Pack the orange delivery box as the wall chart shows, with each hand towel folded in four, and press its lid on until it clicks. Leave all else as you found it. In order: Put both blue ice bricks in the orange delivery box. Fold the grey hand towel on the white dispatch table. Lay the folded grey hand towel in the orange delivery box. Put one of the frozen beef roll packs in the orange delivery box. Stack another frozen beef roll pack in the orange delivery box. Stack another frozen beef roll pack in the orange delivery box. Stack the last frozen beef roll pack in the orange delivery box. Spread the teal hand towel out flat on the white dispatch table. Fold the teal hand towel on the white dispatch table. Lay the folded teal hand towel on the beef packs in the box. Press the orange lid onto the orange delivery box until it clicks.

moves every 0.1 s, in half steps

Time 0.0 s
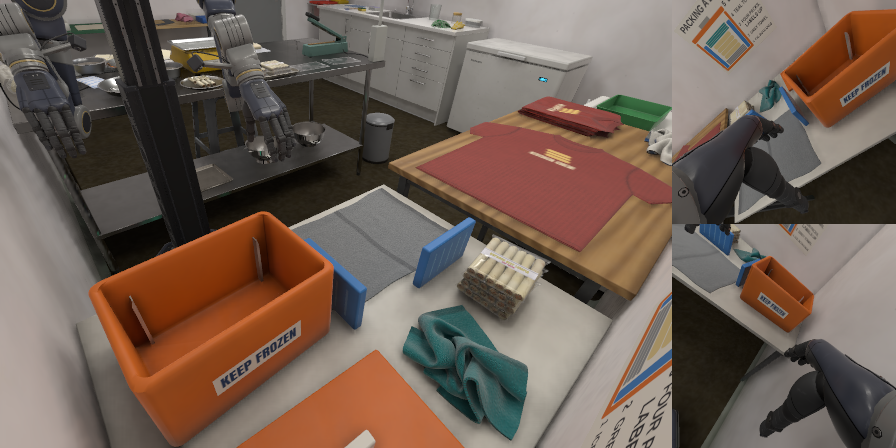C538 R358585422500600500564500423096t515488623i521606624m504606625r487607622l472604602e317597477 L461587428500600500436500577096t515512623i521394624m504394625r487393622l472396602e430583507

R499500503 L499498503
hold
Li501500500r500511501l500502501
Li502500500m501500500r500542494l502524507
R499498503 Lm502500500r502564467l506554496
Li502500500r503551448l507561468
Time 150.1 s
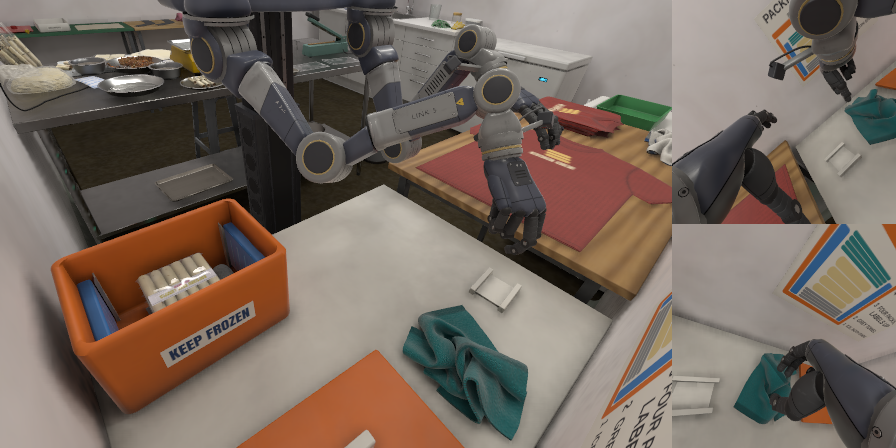C538 R577593361500600500532500405034t515522624i524572625m506572625r490540566l479539560e497576394 L594575416515596475452529582096t515532610i521374611m503374612r487374608l470378588e549602471

R496526501e504532499 L497526502e509532492
R497510502e503516498 Le508516490
hold
L498498501
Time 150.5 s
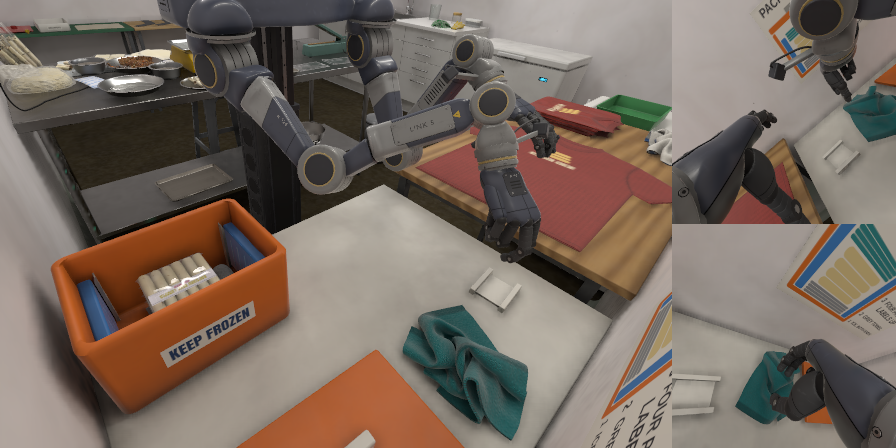C538 R576597361500600500532500405034t515522624i524572625m506572625r490540566l479539560e497580394 L594578416515596475452529582096t515532610i521374611m503374612r487374608l470378588e550606469

hold
hold
R496508498
R495520496
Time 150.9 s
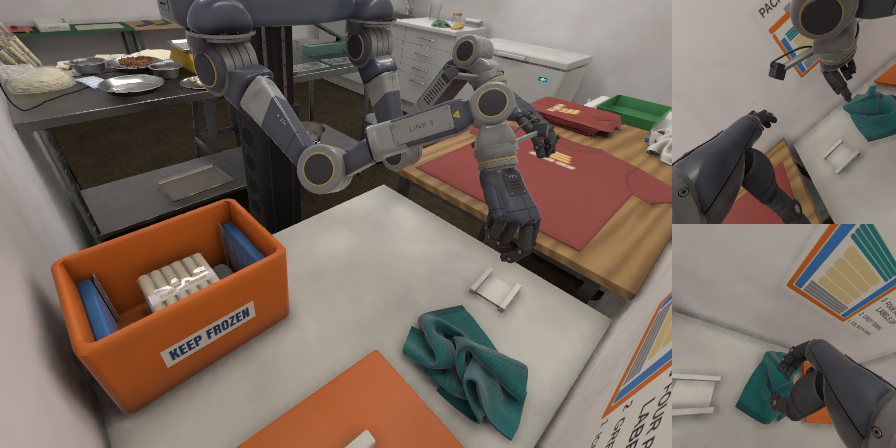C538 R576598361500600500532500405034t515522624i524572625m506572625r490540566l479539560e497580394 L594579416515596475452529582096t515532610i521374611m503374612r487374608l470378588e550606470

R492538495
R491558494500502500500
R491576494
R492590495
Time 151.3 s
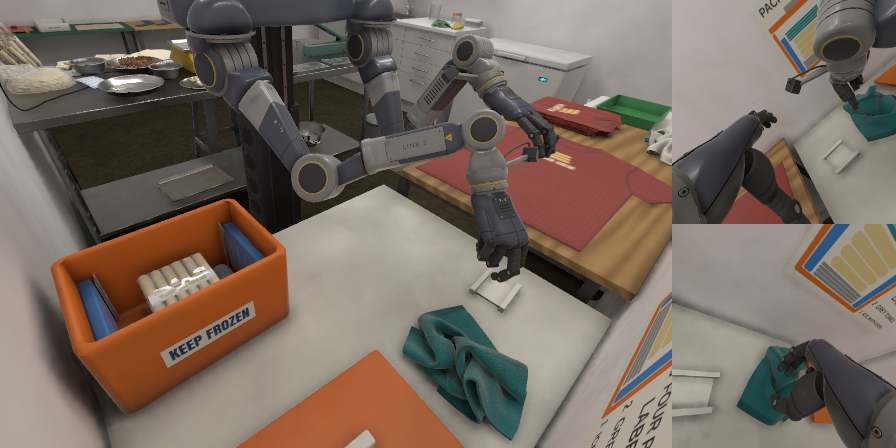C538 R575610360500600500531500405034t515522624i524572625m506572625r490540566l479539560e493586395 L594579416515596475452529582096t515532610i521374611m503374612r487374608l470378588e550606470

R495594496500502500500
R494588494
R493574497
R494556499
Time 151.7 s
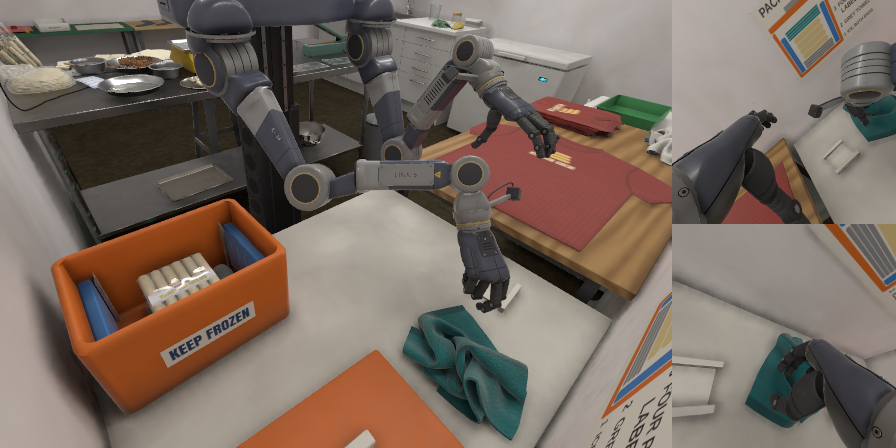C538 R574629359499600500531501405034t515522624i524572625m506572625r490540566l479539560e489593398 L594579416515596475452529582096t515532610i521374611m503374612r487374608l470378588e550606470

R497536499
R497520499
hold
R498500501
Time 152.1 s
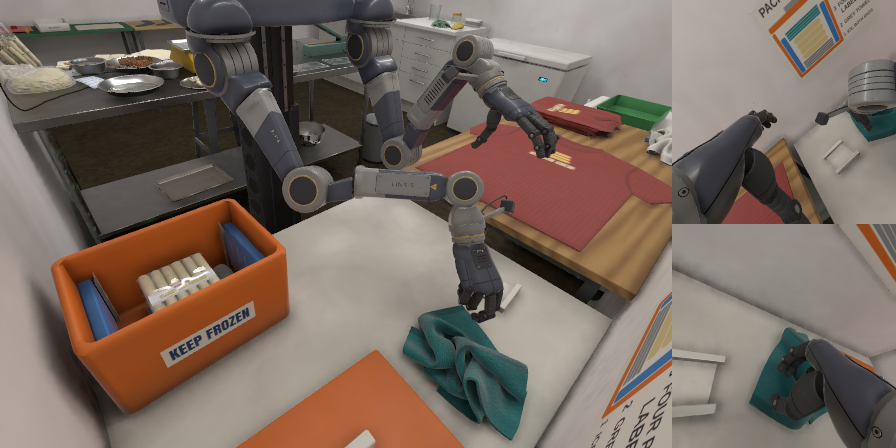C538 R574635358499600500531500405034t515522624i524572625m506572625r490540566l479539560e488594398 L594579416515596475452529582096t515532610i521374611m503374612r487374608l470378588e550606470

hold
hold
R497506502499502498500
R497514502
R497526502
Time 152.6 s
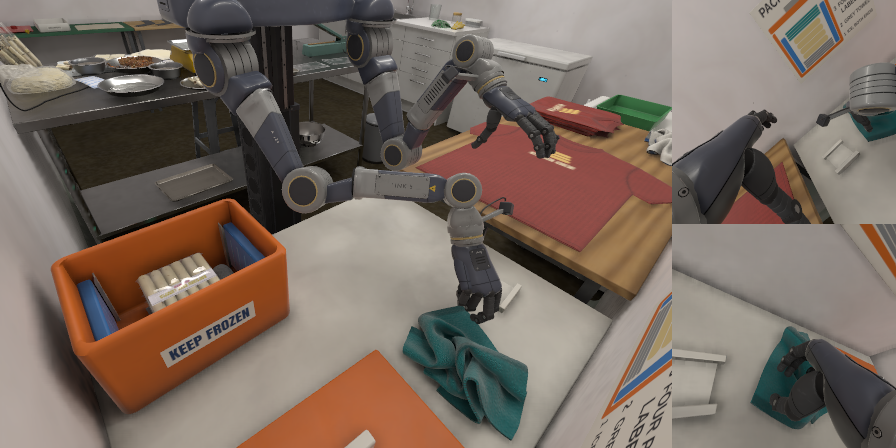C538 R574636358500600500530500405034t515522624i524572625m506572625r490540566l479539560e488595399 L594579416515596475452529582096t515532610i521374611m503374612r487374608l470378588e550606470

R496536501
R496536501
R497530502500502500500
R497520502
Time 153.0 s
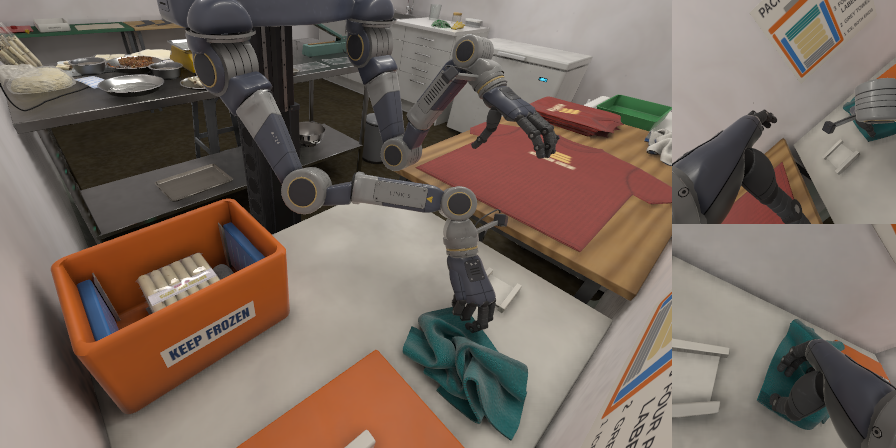C538 R574644359500600500529500404034t515522624i524572625m506572625r490540566l479539560e488596400 L594579416515596475452529582096t515532610i521374611m503374612r487374608l470378588e550606470

R498510501
hold
hold
Rt500504500i500497500m500496500
Rt500505500i500496500
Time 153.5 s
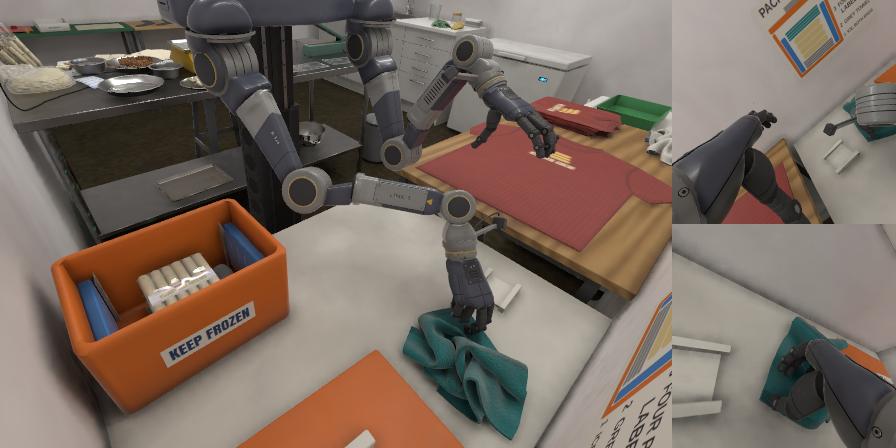C538 R574645359500600500529500404033t515523624i524571625m506571625r490540566l479539560e488596400 L594579416515596475452529582096t515532610i521374611m503374612r487374608l470378588e550606470

Ri500496500m500496500
Rt500504500i500496500m500496500
Rt500503500i500496500m500496500
Rt500503500i500496500m500496500
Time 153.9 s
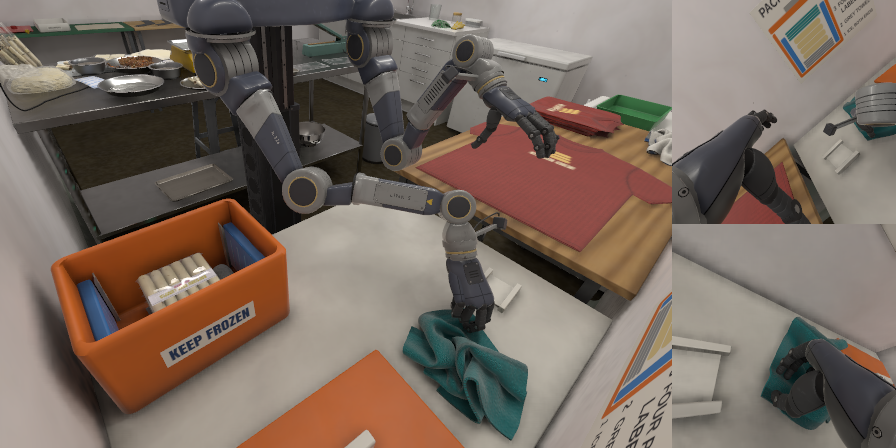C538 R574645359500600500529500404023t515528624i524566625m506565625r490540566l479539560e488596400 L594579416515596475452529582096t515532610i521374611m503374612r487374608l470378588e550606470

Rt500503500i500496500m500496500
Rt500504500i500496500m500496500
Ri500496500m500495500
Rt500504500i500495500m500495500
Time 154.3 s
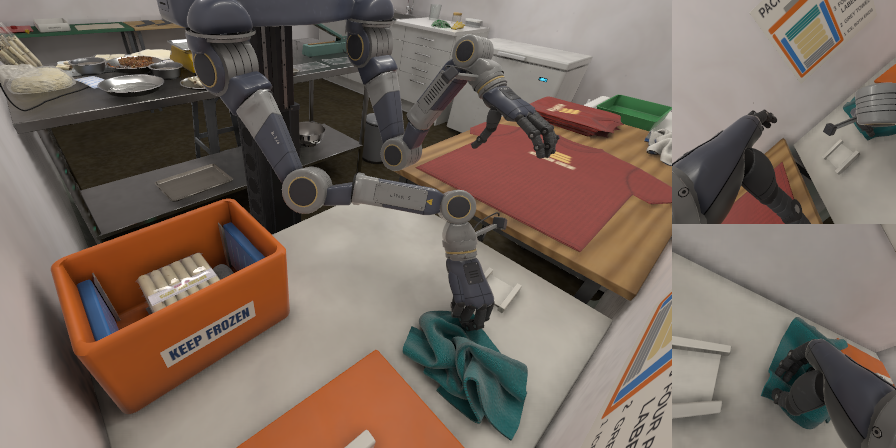C538 R574645359500600500529500404016t515531624i524562625m506561625r490540566l479539560e488596400 L594579416515596475452529582096t515532610i521374611m503374612r487374608l470378588e550606470

Rt500505500i500495500m500495500
Ri500494500m500495500
Rt500507500i500493500m500494500
Rt500507499i500494499m500493499
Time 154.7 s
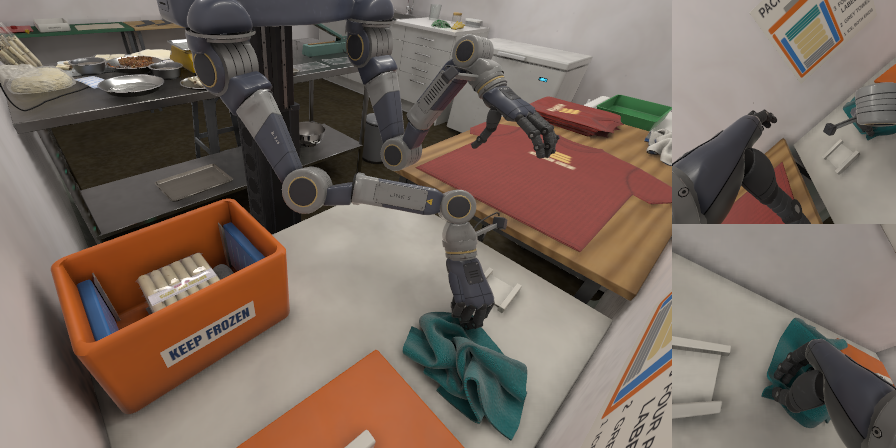C538 R574645359500600500529500404009t515533625i524556626m507558627r490540566l479539560e488596400 L594579416515596475452529582096t515532610i521374611m503374612r487374608l470378588e550606470

Rt500503499i500493499m500492498
Ri499493499m500498498
Ri499494499
Rt501504499i499498499m499497499
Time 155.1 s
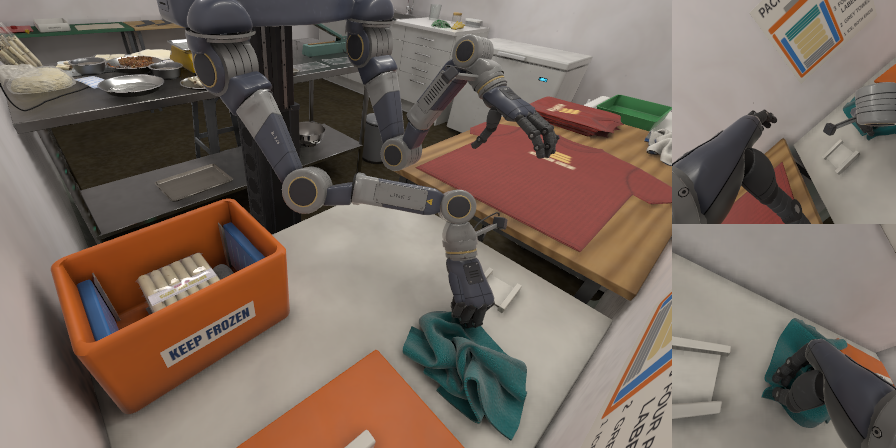C538 R574645358500600500529500404005t514533625i524550626m507555625r490540566l479539560e488596400 L594579416515596475452529582096t515532610i521374611m503374612r487374608l470378588e550606470

R497502502t502515495i498495497m499492497r500500498l500500499
Rt503526490i497490495m499487494r500500497l500500497
Rt504532486i496486493m498485491r500500497
Rm498485492r500500497l501500497
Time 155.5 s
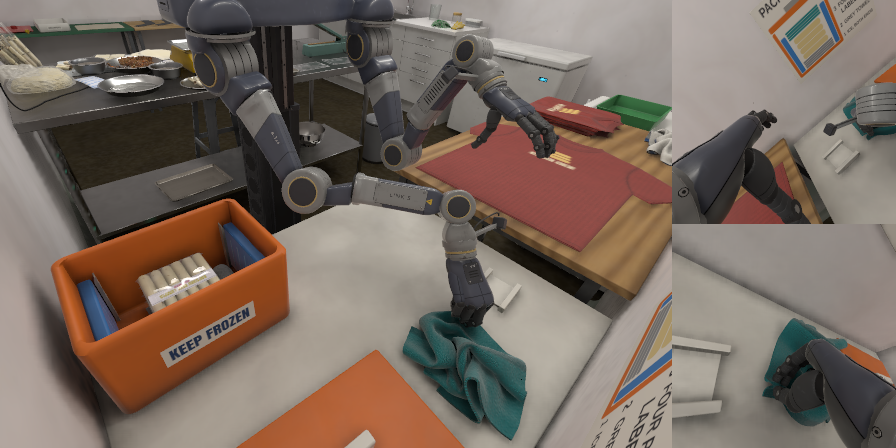C538 R574645359500600500529500404002t515535624i525551625m509552625r490540564l479540557e488596400 L594579416515596475452529582096t515532610i521374611m503374612r487374608l470378588e550606470

R498500501i495486494r500500497l501500498
R494490506r500500497l501500498
R489476512r500500497l500500498
R481458519m499485492l500500498e486506493
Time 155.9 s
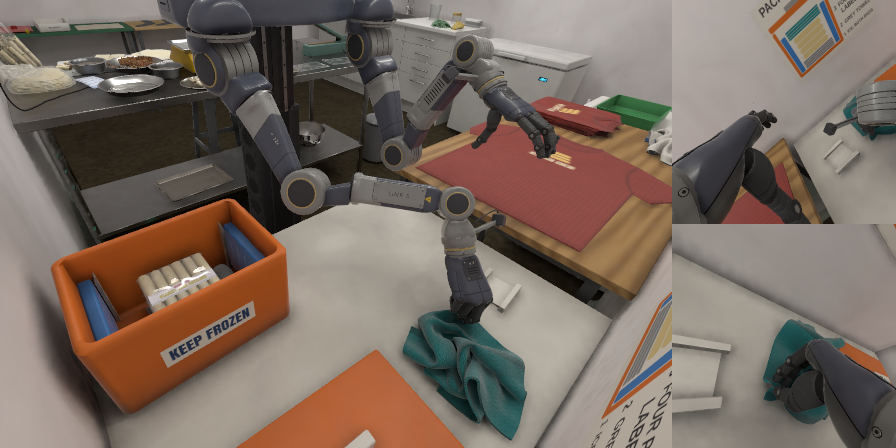C538 R573643360500600500529500404002t514535624i524551626m506552625r490540560l479540555e487597400 L594579416514596475452529582096t515532610i521374611m503374612r487374608l470378588e550606470

R478446524t505531486i496485493r500501497l500500498
R481454522l500501498
R485468514l500501498
R493482507t505532486i493488494r499501498
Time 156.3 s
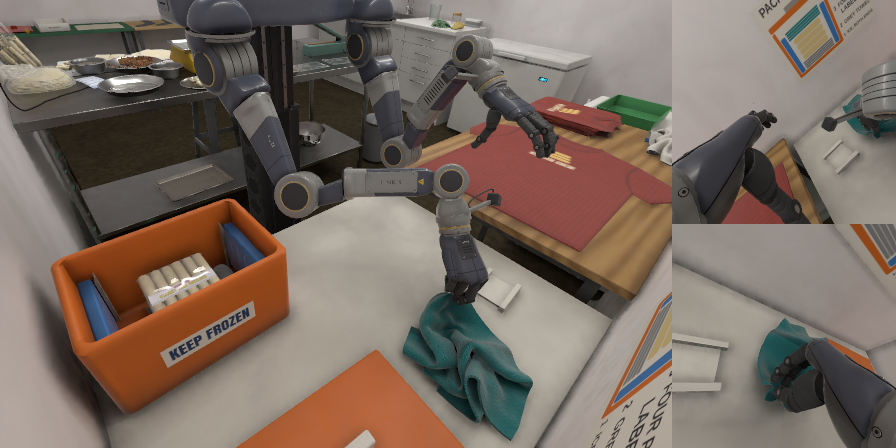C538 R569634364500600500529500404001t514535624i527549625m506552626r490541558l479541552e484599400 L594579416515596475452529582096t515532610i521374611m503374612r487374608l470378588e550606470

Rl500501499
Ri493487494r500501499
Rr500502499
Ri496485493
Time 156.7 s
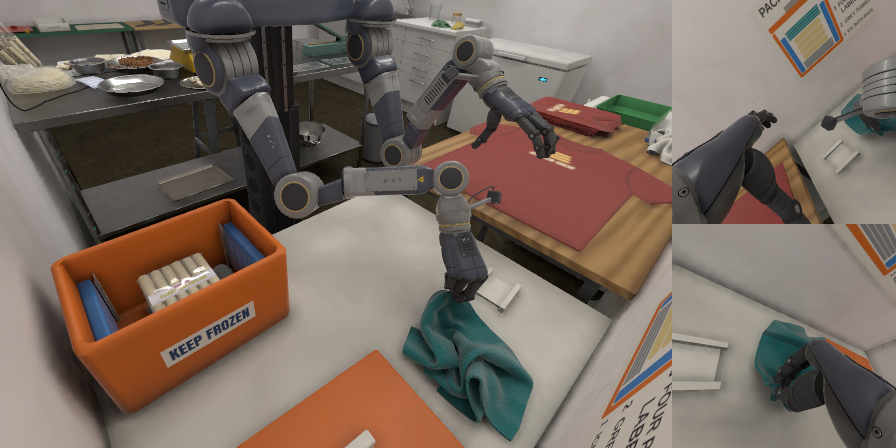C538 R569633364500600500529500404001t512536624i521551626m506552626r490542556l478541551e484599400 L594579416514596475452529582096t515532610i521374611m503374612r487374608l470378588e550606470

Ri498484493 B499500500
R498498501 B492502497
Rm499485491 B479505493
Ri496494497m499484491 B466509489
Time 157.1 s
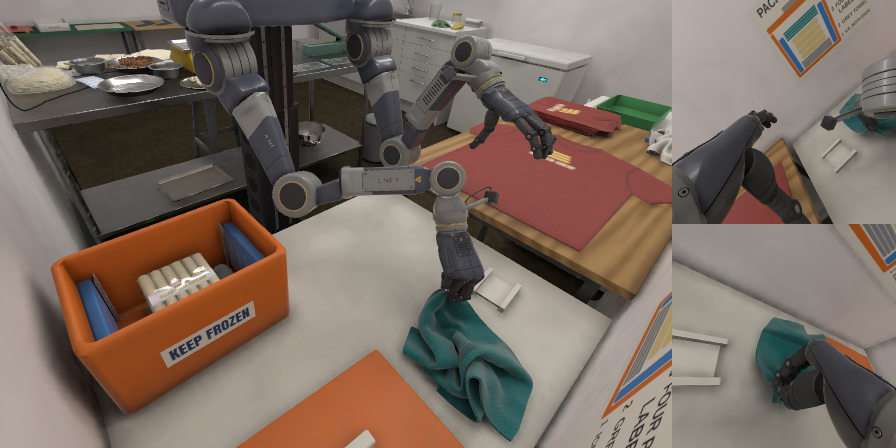C538 R566634366500600500528500404000t515540623i524543623m506553626r490543556l478542551e481599403 L592580417514596475452529583096t515532610i521374611m503374612r487374608l470378588e548606473

B455511486
Ri496493497 B447513483
Ri496491496 B443515482
Rm497483491 B443515482
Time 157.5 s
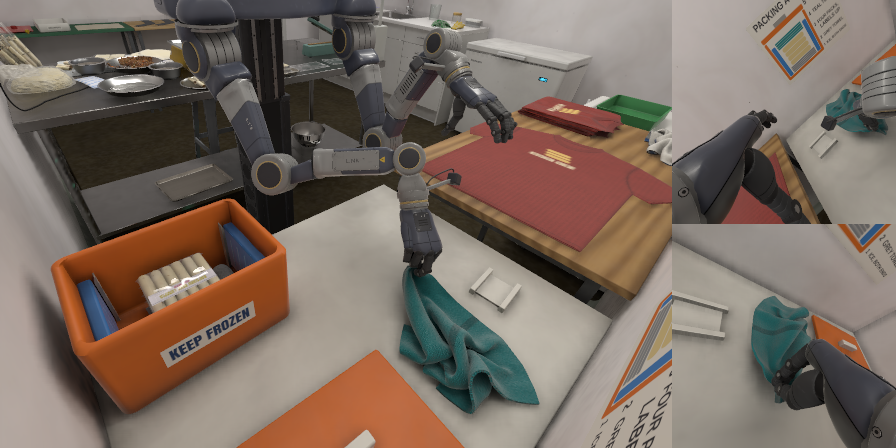C538 R549633383500600500523500403000t515540623i524544624m507553626r490543556l478542551e467599423 L577578433513596474457529585096t515532610i521374611m503374612r487374608l470378588e536606489

Rt503528487m497482490 B446514482
Ri495491495 B452512484
B461510487
B473507492
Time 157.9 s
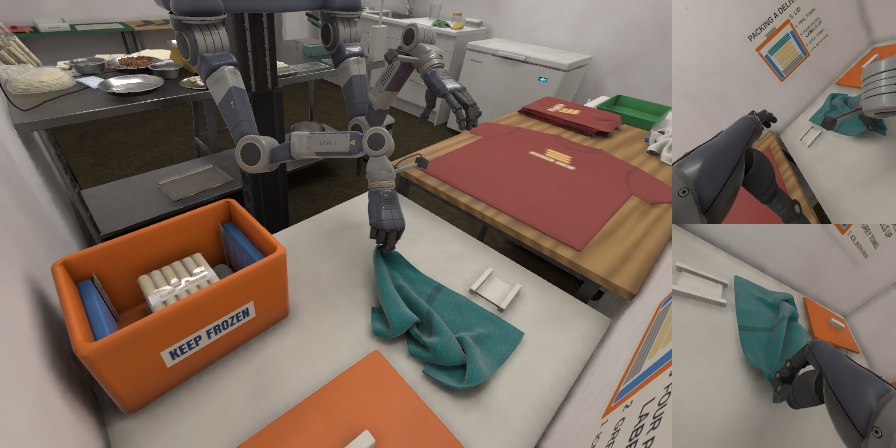C538 R534633400500600500518500402000t515540624i524544623m507553626r490543556l478542551e454599443 L565579448512596473461529587096t515532610i521374611m503374612r487374608l470378588e527606506

Ri495492496 B486503496
hold
hold
hold
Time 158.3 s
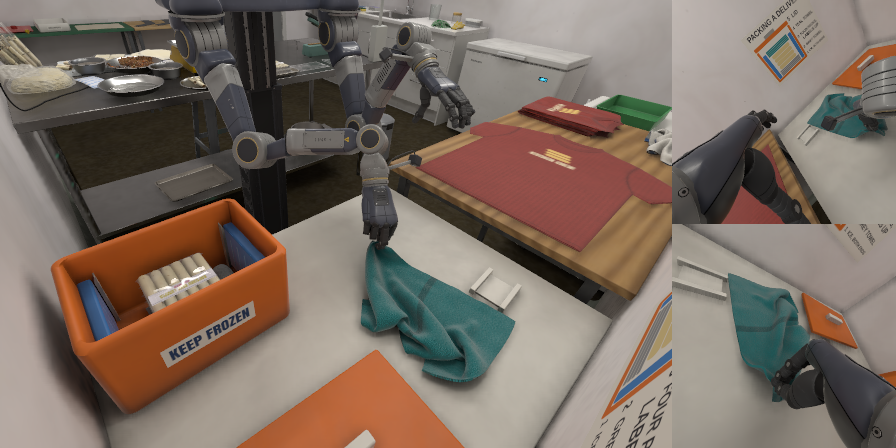C538 R532633401500600500518500402000t515541624i524544623m507553626r490543556l478542551e452599446 L563579450511596473461529588096t515532610i521374611m503374612r487374608l470378588e525606509

hold
hold
hold
hold
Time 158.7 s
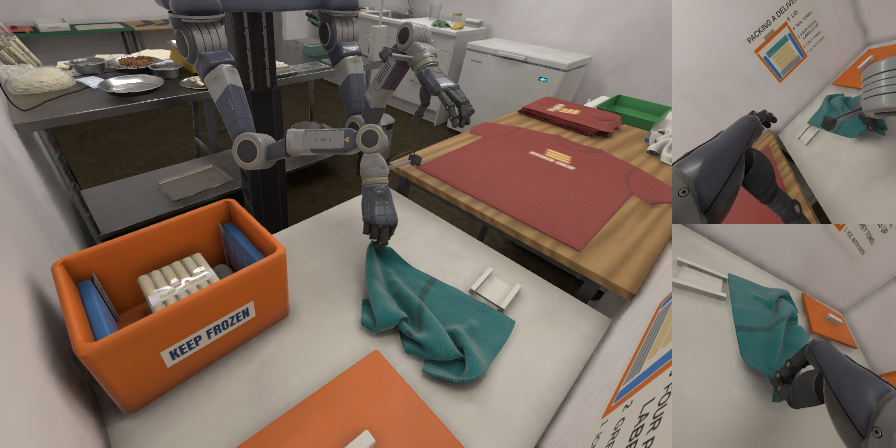C538 R532633402500600500518500402000t515541624i524544623m507553626r490543556l478542551e452599446 L563579450512596473461529587096t515532610i521374611m503374612r487374608l470378588e525606509

hold
hold
hold
hold
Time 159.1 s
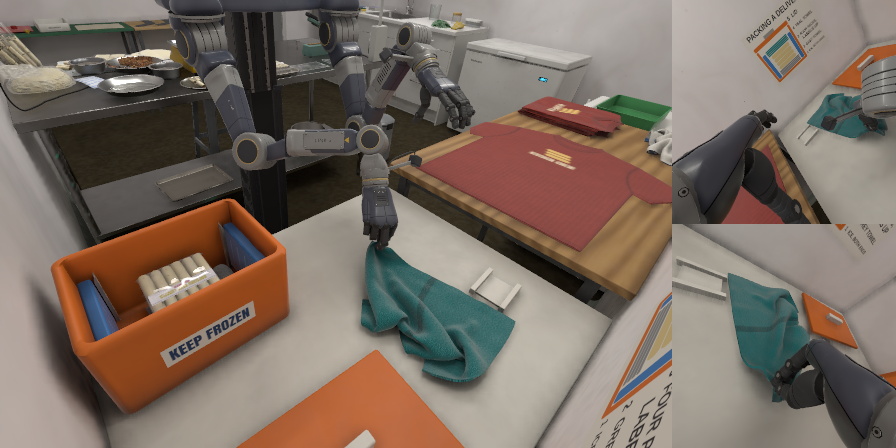C538 R532633402500600500518500402000t515541624i524544623m507553626r490543556l478542551e452599446 L563579450511596473461529588096t515532610i521374611m503374612r487374608l470378588e525606509

R492494510500496500500
R486490519499490498500
R477486531497482499500
R468480542497476499500
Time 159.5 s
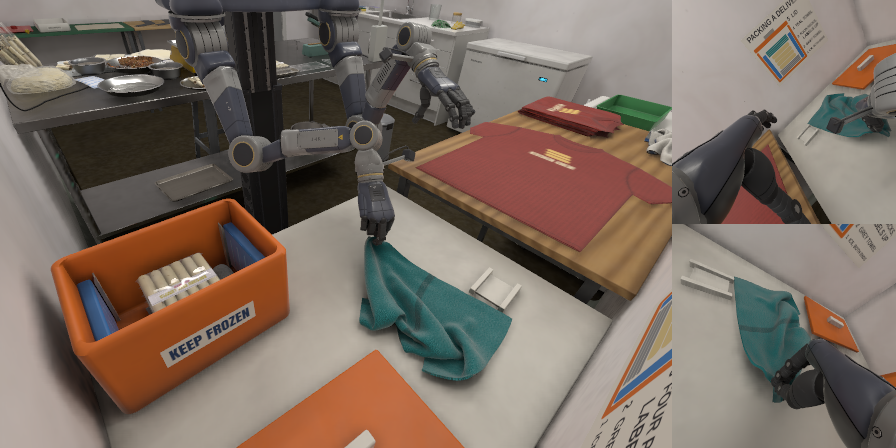C538 R529631405500600499525499403000t515541624i524544623m507553626r490543556l478542551e448602448 L563579450511596473461529587096t515532610i521374611m503374612r487374608l470378588e525606509

R461474554497470499500
R457470562496464498500
R453468564496462498500
R453468564496462498500
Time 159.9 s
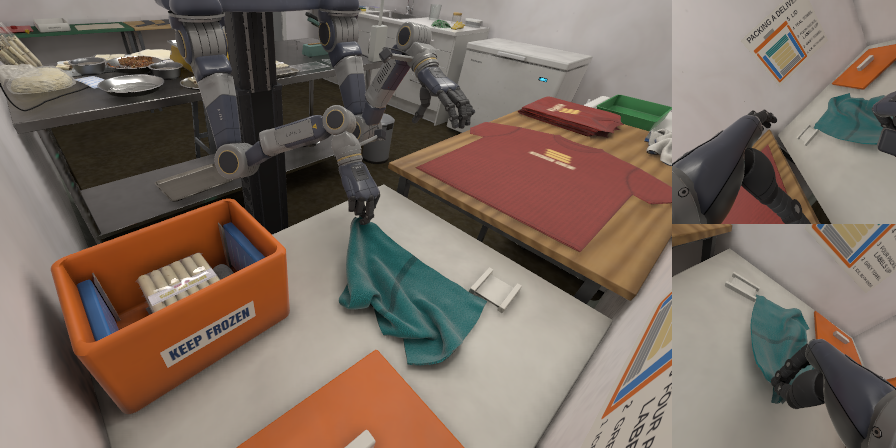C538 R521625418503600496549495413000t515541623i525544624m507553627r490543556l478542551e436610453 L563579450511596473461529588096t515532610i521374611m503374612r487374608l470378588e525606509

R456470564497462499500
R456470564497462499500
R457470562496464498500
R459470558498466497500e464514526
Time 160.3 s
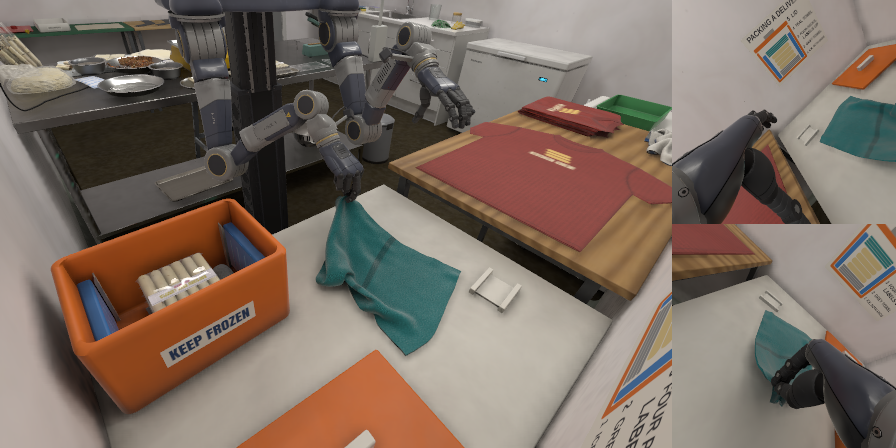C538 R511619432506600494572492431000t515541623i525544624m507553627r490543556l478542551e426616461 L563579450511596473461529588096t515532610i521374611m503374612r487374608l470378588e525606509

R465474549499470498500
R473480539499476498500
R481488526500484500500
R488492515500492500500
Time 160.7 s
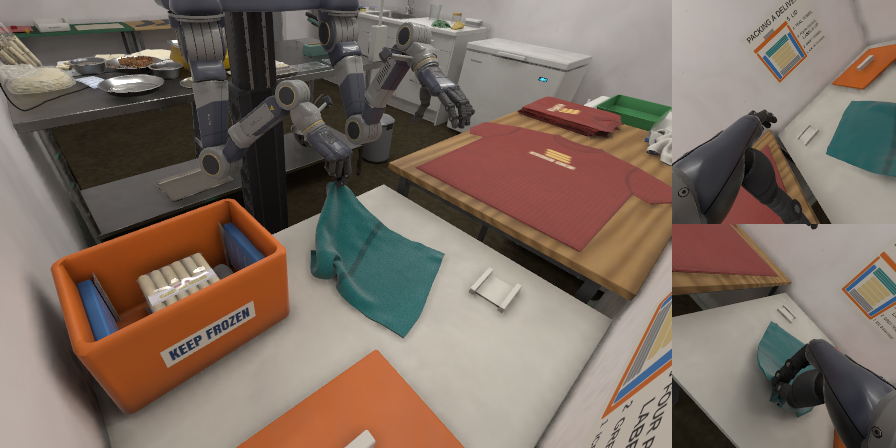C538 R505614440508599494583490445000t515541623i525544624m507553627r490543556l478542551e421617465 L563579450512596473461529588096t515532610i521374611m503374612r487374608l470378588e525606509

R494496509
hold
hold
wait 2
Lt500499501i500501501
